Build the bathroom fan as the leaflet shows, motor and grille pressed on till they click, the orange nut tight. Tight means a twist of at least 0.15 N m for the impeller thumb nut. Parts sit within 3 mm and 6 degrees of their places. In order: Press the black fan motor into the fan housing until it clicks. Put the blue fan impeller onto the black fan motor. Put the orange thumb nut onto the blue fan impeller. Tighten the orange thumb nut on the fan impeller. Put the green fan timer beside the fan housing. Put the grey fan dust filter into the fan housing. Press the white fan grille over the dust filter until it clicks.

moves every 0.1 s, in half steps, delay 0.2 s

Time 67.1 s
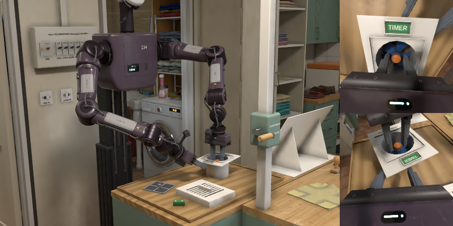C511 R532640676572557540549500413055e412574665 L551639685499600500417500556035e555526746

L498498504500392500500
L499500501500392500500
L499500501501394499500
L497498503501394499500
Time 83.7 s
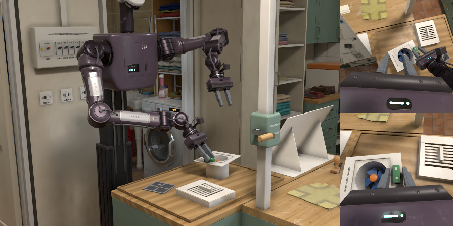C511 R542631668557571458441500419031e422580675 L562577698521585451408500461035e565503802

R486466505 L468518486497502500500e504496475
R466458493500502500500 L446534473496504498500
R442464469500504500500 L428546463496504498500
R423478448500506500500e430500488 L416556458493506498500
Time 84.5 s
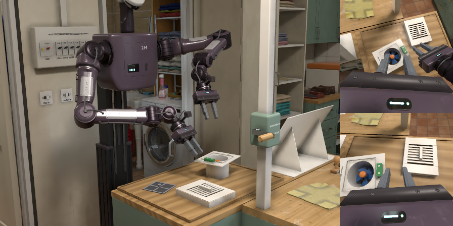C511 R526622659556571456438500421031e405579671 L543591688520582446406500465035e567506784

R417500435500508500500 L417558459493506498500e482546409
R417500435500508500500 L416558458492506497500e470550411
R419498435500508500500 L416558458492506497500e466552415
R419498435500508500500 L417558459493506498500e458552422
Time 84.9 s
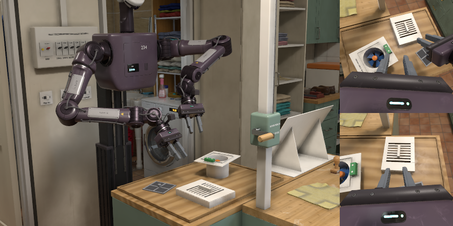C511 R508622645553571453434500425031e388575670 L525604678519579442405499469035e564514764

R418498437500508500500 L418558461493506498500e452552427
R418498437500508500500 L418558461493506498500e447550430
R421498437499508501500 L420556460493506498500
R421498437499508501500 L425554463493506498500
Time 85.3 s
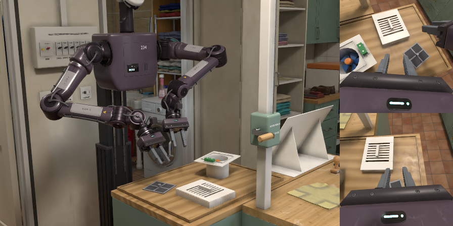C511 R490622630550571450429501429031e374568670 L506618669517576437404499473035e555526746

R421498437500508500500 L432550467493506498500
R425498441500508500500 L445540475494504500500
R432498449500506500500 L460526483497504500500
R447498459500506500500 L478516490497502500500
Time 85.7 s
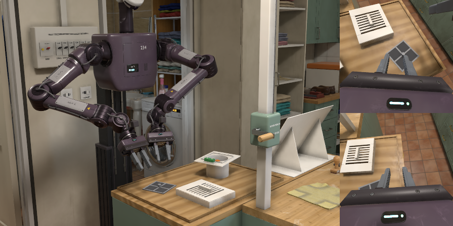C511 R472622616547571447425501434031e363556668 L489630660516572433403500477035e541536733

R463498471 L493506498
R478498485
R490498495
L500498503
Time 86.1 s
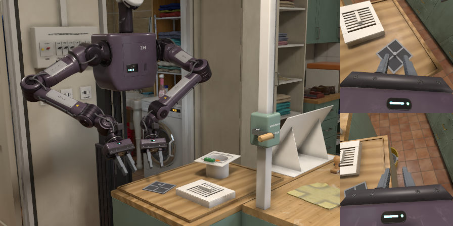C511 R460622606545571446423501437031e358547666 L483634657515571431402500478035e536540730

hold
hold
hold
hold
R503498506
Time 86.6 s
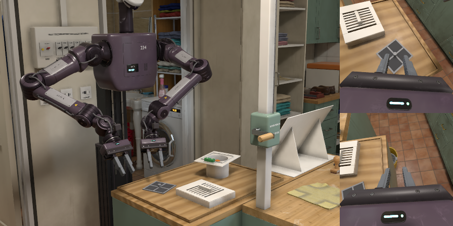C511 R459622605545571446423501437031e358546666 L483634657515571431402499478035e536540730

hold
hold
hold
L503514494
L506530483
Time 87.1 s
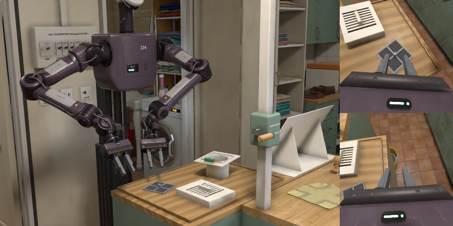C511 R459622605545571446423501437031e358546666 L483634657515571431402499478035e536540730

L508542476501502499500
L511548474
L508544476e476528497
L507534480e483532505
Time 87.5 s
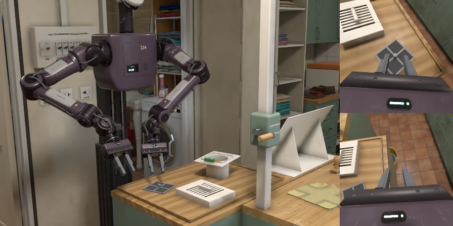C511 R459622605545571446423501437031e358546666 L485640653515571431402500479035e532542728

L506526486e485532508
L505520490e487526506
L502510496e491514502
hold
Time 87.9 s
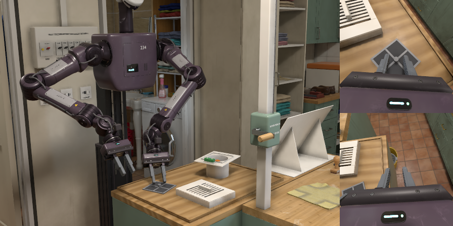C511 R459622605545571446423501437031e358546666 L486649648515571431402500479035e528548729

hold
L500498503499500499465
hold
hold
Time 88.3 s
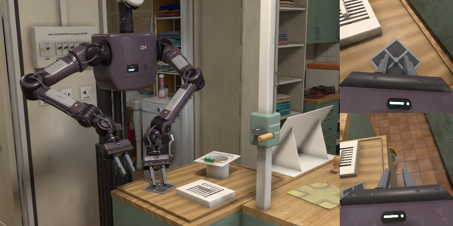C511 R459622605545571446423501437031e358546666 L486650647515571431402500479035e527550729

hold
hold
hold
hold
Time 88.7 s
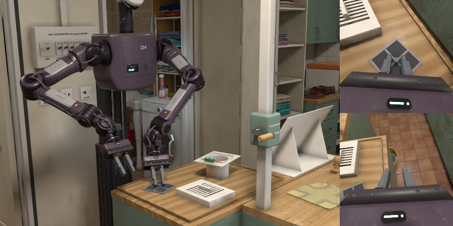C511 R459622605545571446423501437031e358546666 L486650647515571431402501479015e527550729

hold
L501478510500500503500
L505456520
L525440531
L546436539
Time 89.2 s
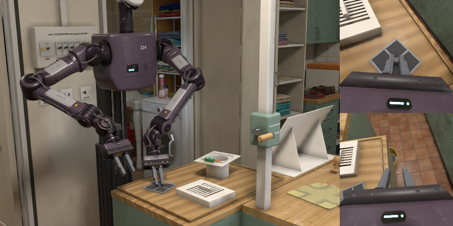C511 R459622605545571446423501437031e358546666 L486649648514571431402500479013e529549730

L562436541500502500500
L572440543500504500500
L574444543
L576448545499502499500
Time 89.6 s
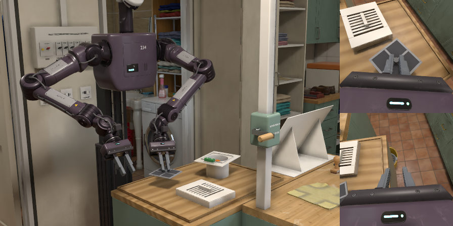C511 R459622605545571446423501437031e358546666 L495636655514571431402499480013e542539735

L579458547500504500500e560462575
L581466548e562488601
L586476549500502500500e553510614
L587486551499504499500e540514615
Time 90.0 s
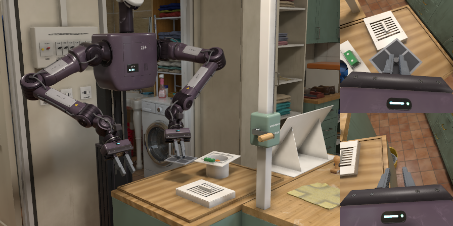C511 R459622605545571446423501437031e358546666 L512625664512571431402500482013e556527748

L587496551e527504597
L586502549500504500500e517504593
L576508545500504500500
L566510540e504504564
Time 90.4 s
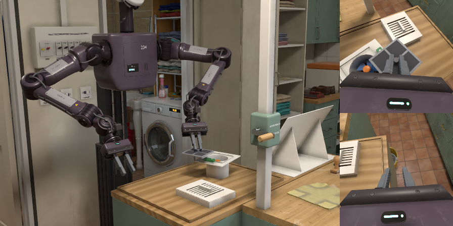C511 R460622606545571446423501437031e358546666 L531621675511571430401500484013e566528773

L550508531e499512547
L533504521
L516502512
hold
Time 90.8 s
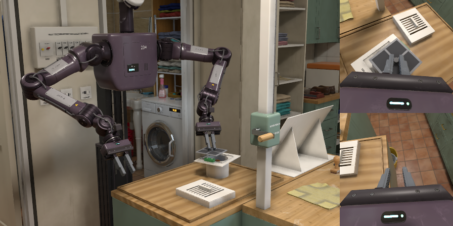C511 R459622605545571446423501437031e358546666 L545623683510571430401500486013e567529788

hold
hold
hold
hold
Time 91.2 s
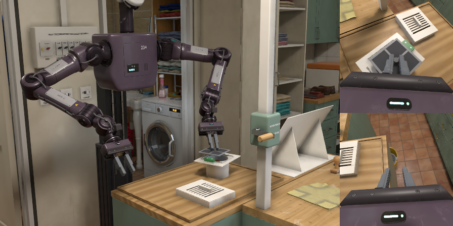C511 R459622605545571446423501437031e358546666 L548624684510571430401500486013e567529790

L511506498500502500500
L522514491500504500500
L517522492
L507524499
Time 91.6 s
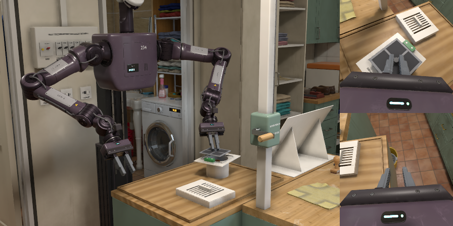C511 R459622606545571446423501437031e358546666 L549625683509571430401500487013e567529789

L501522504
L498518504
hold
hold
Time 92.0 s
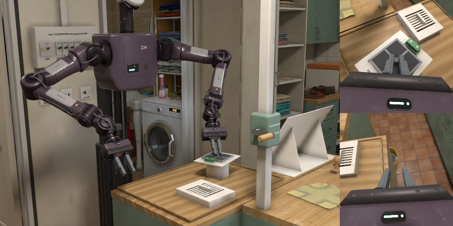C511 R459622605545571446423501437031e358546666 L551630682508571430401500488013e567531787

L500504503
hold
L500500503
L498480504
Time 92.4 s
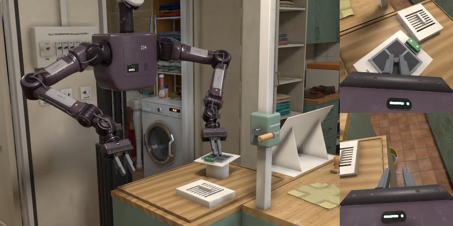C511 R459622606545571446423501437031e358546666 L551630682508571430401499488013e567532787

L495460507
L487460509
L478476512
L483488508
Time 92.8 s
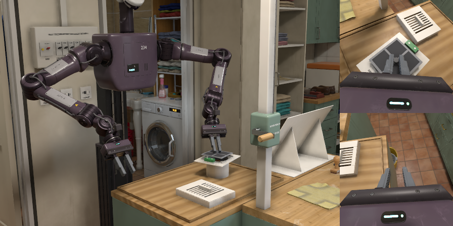C511 R460622605545571446423501437031e358546666 L550625683508571430401500488013e567530788

hold
hold
hold
hold
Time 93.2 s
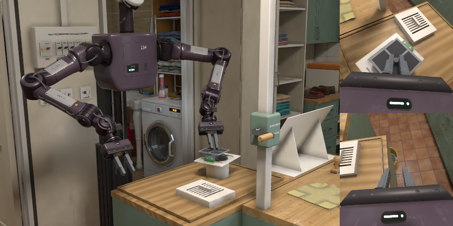C511 R459622605545571446423501437031e358546666 L547623684508571430401500488013e567529790

hold
L511506501
L523516495
L519524497
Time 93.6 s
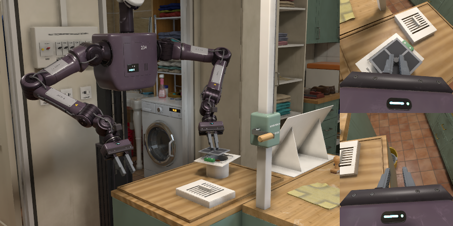C511 R459622605545571446423501437031e358546666 L548623684508571430401500488013e567529790

L507528499
L501524501
L500518503
hold
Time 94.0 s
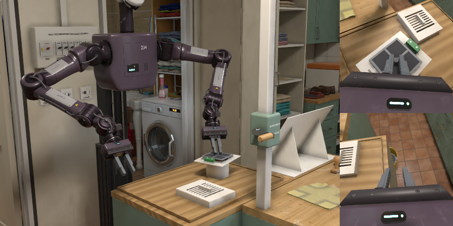C511 R460622605545571446423501437031e358546666 L551629682508571430401500488013e567531788

L498504504
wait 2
L498502504500498503516
hold
L498502504501500501500
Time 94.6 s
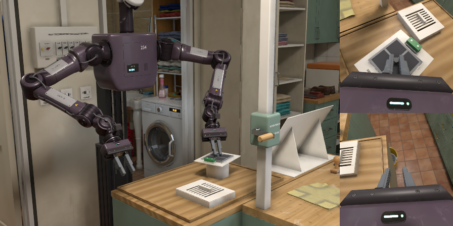C511 R459622605545571446423501437031e358546666 L551630682509571430401501488013e566533787

hold
hold
hold
R510498508 L500490506
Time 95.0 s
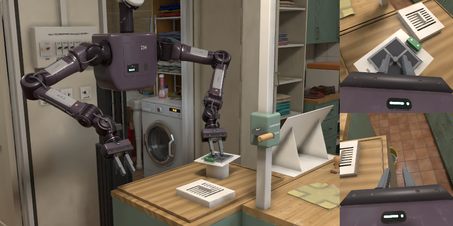C511 R459622605545571446423501437031e358546666 L551631683509571430401500487029e566533787

R529500514 L499472514
R553504522 L499452528499496499500e504472534
R575506532 L498442551499490499500e502466555
R588506537 L497442568499482501500
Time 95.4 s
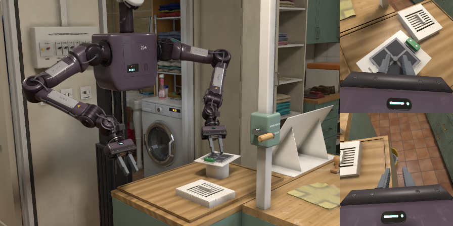C511 R464622607545571446423501437031e359549666 L551627684509571430401500487029e567531789

R593508540499498501500 L498448581499478501500
R592508538 L498456578500478500500
R592508538 L497462568500478500500
R590510537 L498470554500482500500
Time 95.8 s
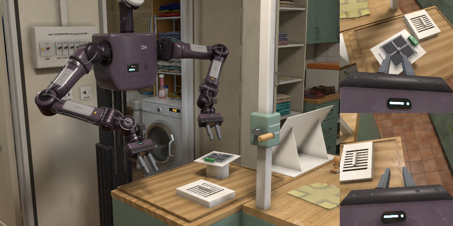C511 R483624614545571446423500436031e371564668 L550615699519571432404500474029e566525805

R589510535e580540505 L498480540500488500500e481500544
R589508535500498500500e583534505 L497488524500494500500
R590508537
R585508534
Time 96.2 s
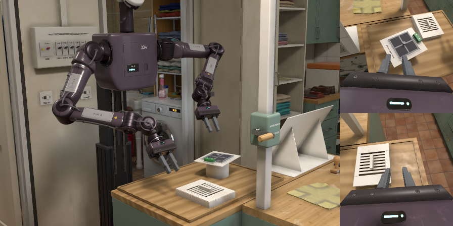C511 R504627622545571446423500436031e388573668 L550609710526571434407500463029e561523819

R574508530
R557506524500498500500
R540502517
R521500511
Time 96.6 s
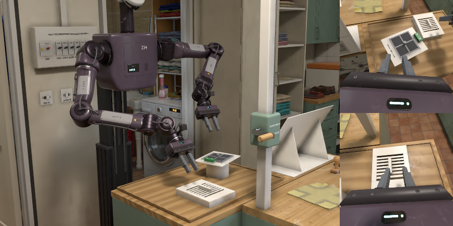C511 R522629629545571446424499435031e406577668 L550609710526571434407500462029e560523820

R505498506
hold
hold
hold
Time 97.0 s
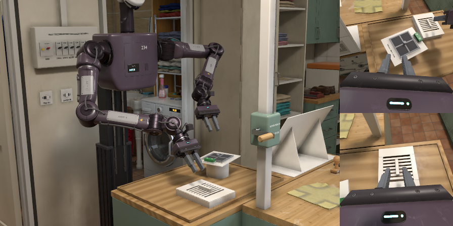C511 R526629631545571447424499435031e412577669 L550609710526571434407500462029e560523820

R497500500
hold
hold
L496498498
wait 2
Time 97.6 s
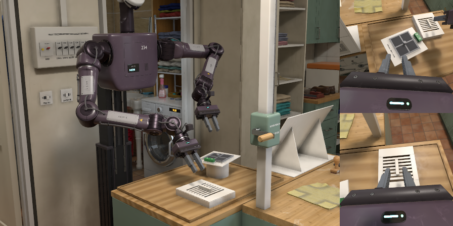C511 R526629631545571447424499435031e412577669 L550609710526571434407500462029e560523820

hold
R505512493
R509528486500500497500
R514540479
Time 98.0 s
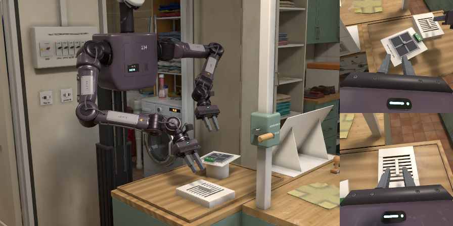C511 R527630630546571447424499435031e412577669 L550609710526571434407500462029e561524820

R517546477
R515544481500498500500
R512534484
R508526488
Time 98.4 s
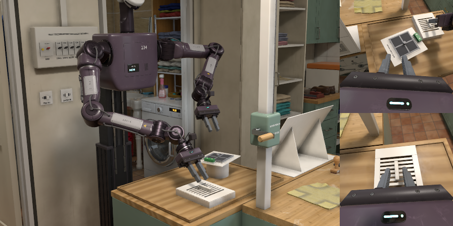C511 R530639626546571447424500435031e417577669 L550609710526571434407500462029e561524820

R505518490
R503510494
R499502499
Re504504507
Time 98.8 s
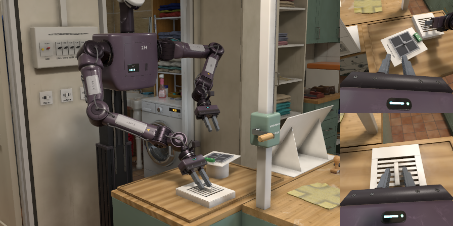C511 R533645623547571447425500434031e422577670 L550609710526571434407500462029e560524820

R496498501500500500469
hold
hold
hold
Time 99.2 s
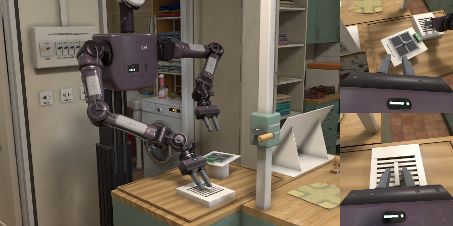C511 R533645623546571447425500434031e423578671 L550609710526571434407500462029e560524820

hold
hold
hold
hold
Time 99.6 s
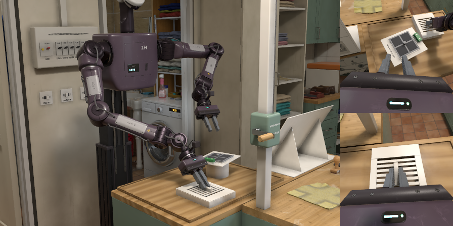C511 R533645623546571447425500434011e423578671 L550609710526571434407500462029e560524820

hold
hold
R496500498
R494500497
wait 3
R492476510499498499500
R491452519500492497500
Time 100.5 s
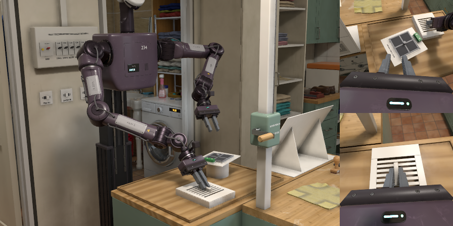C511 R533645623547571447425500434011e423578671 L550609710526571434407500462029e561524820

R497438527501480499500
R506440533500468500500
R514446533500462500500
R517456531500462500500 L499500501
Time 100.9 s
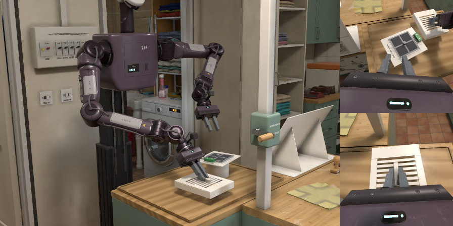C511 R532635627552571452432501427011e416577669 L550609710526571434407500462029e561524820

R517460528500462500500 L499500501
R516460529500462500500
R516460532500460500500
R514464530500462500500e512488486
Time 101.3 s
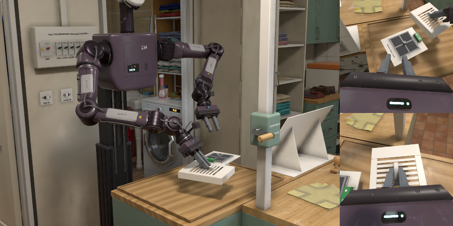C511 R536626634564571469456500410011e413575665 L550609710526571434407500462029e560524820

R511470530501462499500e516488488
R513472532501462499500
R513476529500462500500
R513478529500462500500
